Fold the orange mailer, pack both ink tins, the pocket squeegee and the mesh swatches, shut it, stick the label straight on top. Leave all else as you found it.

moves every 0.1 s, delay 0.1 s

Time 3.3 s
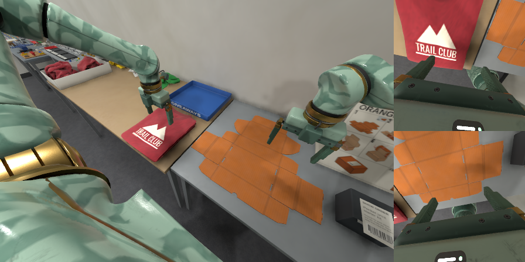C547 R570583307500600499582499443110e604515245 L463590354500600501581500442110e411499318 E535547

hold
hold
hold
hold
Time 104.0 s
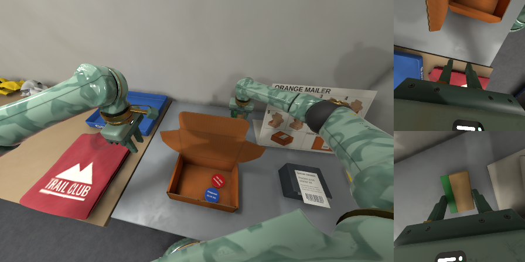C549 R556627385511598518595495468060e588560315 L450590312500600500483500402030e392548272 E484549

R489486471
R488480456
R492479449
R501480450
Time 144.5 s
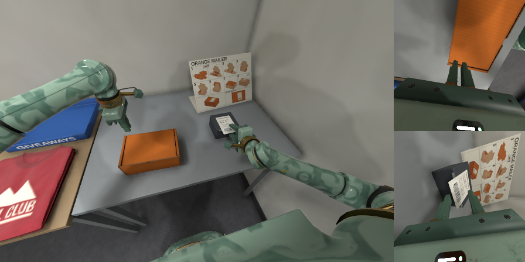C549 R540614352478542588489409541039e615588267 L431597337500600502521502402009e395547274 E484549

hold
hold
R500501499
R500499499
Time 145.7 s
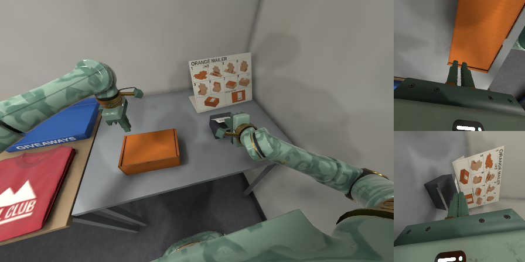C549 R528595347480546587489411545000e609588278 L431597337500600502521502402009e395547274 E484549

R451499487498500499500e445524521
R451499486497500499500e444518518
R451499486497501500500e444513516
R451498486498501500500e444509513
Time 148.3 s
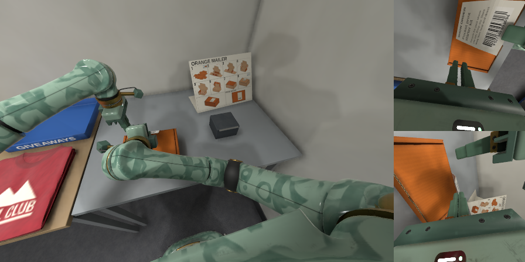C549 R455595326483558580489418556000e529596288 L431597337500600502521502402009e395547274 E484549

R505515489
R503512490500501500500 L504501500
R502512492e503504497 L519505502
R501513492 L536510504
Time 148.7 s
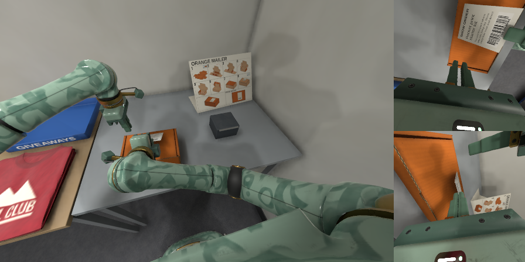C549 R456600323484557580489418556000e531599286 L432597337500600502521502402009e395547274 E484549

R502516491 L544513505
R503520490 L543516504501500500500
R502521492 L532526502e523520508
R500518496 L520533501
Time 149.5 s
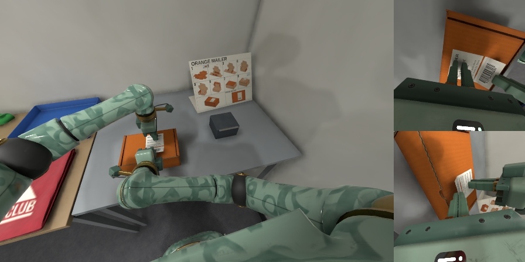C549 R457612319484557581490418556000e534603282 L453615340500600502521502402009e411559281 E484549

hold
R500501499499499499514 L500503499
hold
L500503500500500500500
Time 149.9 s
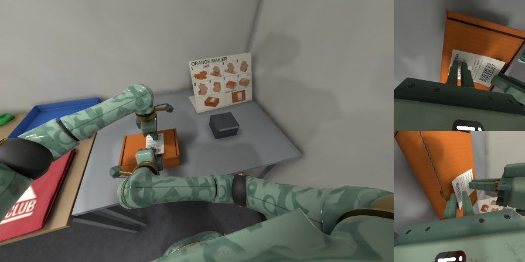C549 R457612319484557581489418556014e535603281 L454615340500600502520502402008e411559281 E484549

hold
hold
hold
R501499499
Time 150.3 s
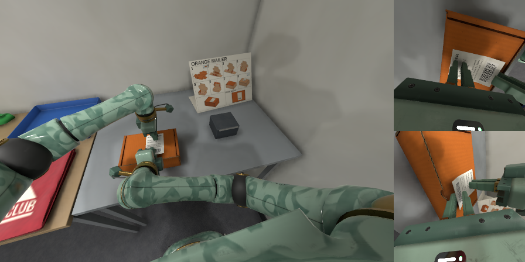C549 R457612319484557580488418556015e535603282 L454615340500600502520502402008e411559281 E484549

R502493492e498500501
R506487485e499501499
R520486491e512503501
R536488501e527505505 L500502499
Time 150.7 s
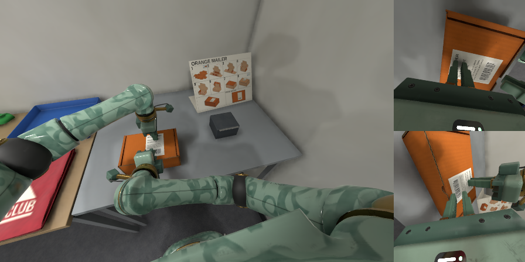C549 R459608314483557580488418556015e534603281 L454615340500600502520502402008e411559281 E484549

R544490509500501500500e535506507 L500494499
R544490511500501500540e536504507 L500487496
R543490512500501500540e537501508 L503488482
R543491513500501499540e539498508 L506497468
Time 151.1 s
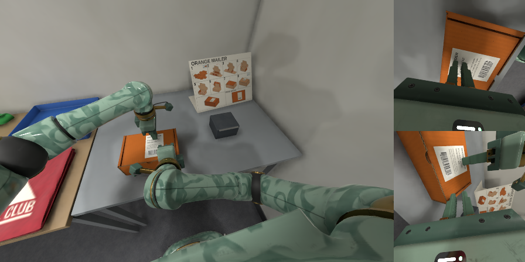C549 R477604317483558580489418556015e548605284 L454611338500600502521502402009e410557281 E484549

R543492514500500499540e541496508 L504509475
R543492515500500500540e542494507 L502516490
R543491517500501500540e542491507 L501513498
R539490516500501499540e539489506 L500503500
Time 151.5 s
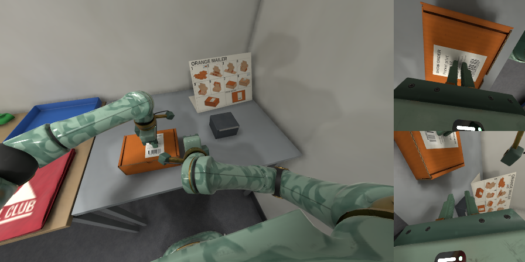C549 R495600324483558580489418557041e566604287 L455615330499600502521502402009e405559278 E484549

R524493510501501499516e524492503 L500495499
R508498504e508498501 L501487496
R500499501500500500500 L503488482
L505497469
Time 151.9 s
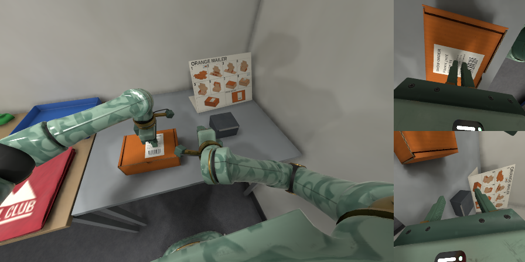C549 R504598327484557580489418556070e576600289 L456612329500600502520502402009e404558278 E484549

L505508476
L503516490
L501512498
L500501499
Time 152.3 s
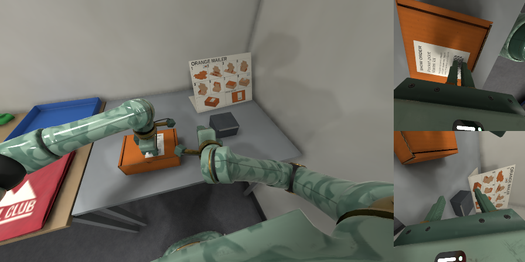C549 R503598328484558580488418556070e576600289 L457615321499600502521503402009e401559276 E484549

L498482499
L494462499499500500540
L480459499500500500540
L464469498500500500540
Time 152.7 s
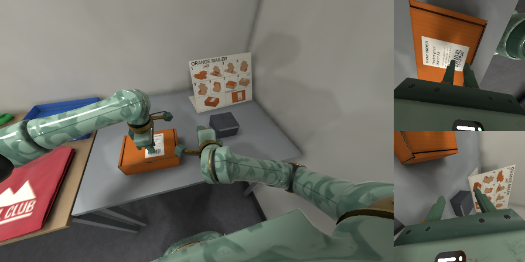C549 R503598327484558580489418556070e576600289 L455605321499600502520502402035e399554276 E484549

L453479497499500499522
L449486496
L448490496
L452490497
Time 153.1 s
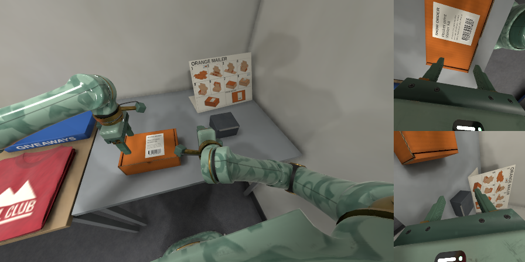C549 R503598327484558580488418556070e576600289 L435597319500600502520502402070e387547267 E484549

L470494498
L490498499500499501500
hold
hold
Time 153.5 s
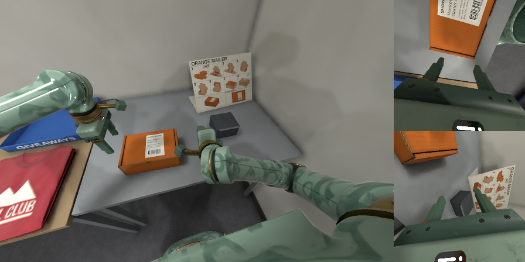C549 R503598327484558580488418556070e576600289 L425595319500600502521502402070e381546260 E484549

hold
hold
hold
hold
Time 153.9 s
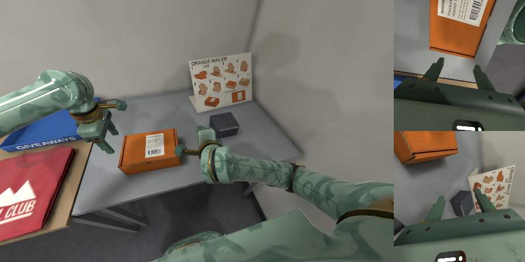C549 R503598327484558580488418556070e576600289 L425595319500600502521502402070e381546261 E484549

hold
hold
hold
hold
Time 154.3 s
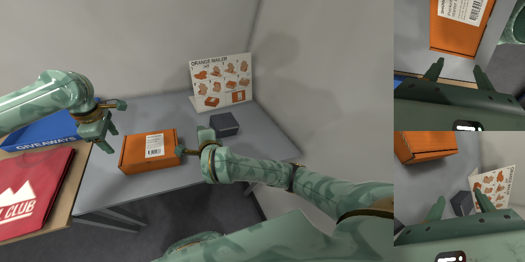C549 R503598327484558580488418556070e576600289 L425595319500600502521502402070e381546261 E484549

hold
hold
hold
hold
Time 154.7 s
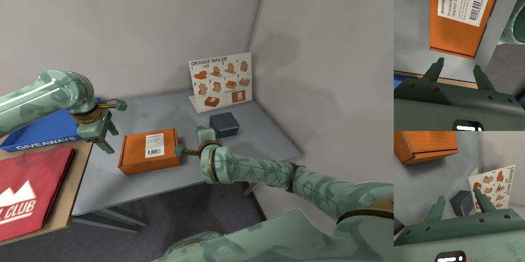C549 R503598327484558580488418556070e576600289 L425595319500600502521502402070e381546261 E484549

done
